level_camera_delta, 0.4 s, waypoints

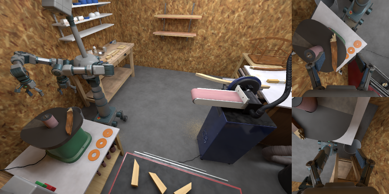R -934 636 769, 0 100 0, -100 0 2, 86. L -633 594 746, -17 98 11, 93 13 35, 86. Base. Camera 1764, -1 66 75, 100 2 0

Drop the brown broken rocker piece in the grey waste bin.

R577525463499486499495 L558518493511461511496
